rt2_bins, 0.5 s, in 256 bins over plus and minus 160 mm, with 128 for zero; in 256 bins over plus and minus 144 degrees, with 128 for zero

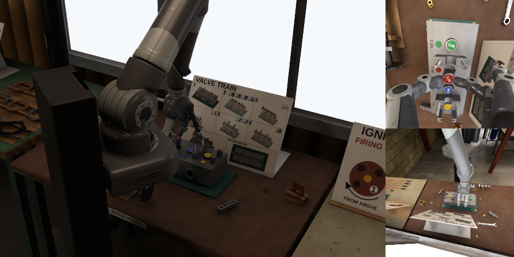R 360 330 144, 0 0 -100, 86 51 0, 21, tips 0 -26 158, 30 97 176, 0 19 160, -30 97 176. Base. Camera -316 -1042 1078, 41 76 -51, 88 -47 0

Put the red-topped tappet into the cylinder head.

0 128 128 125 128 128 128 244 128 128 128 128 128 128 128 128 128 128 128 128 128 128 128
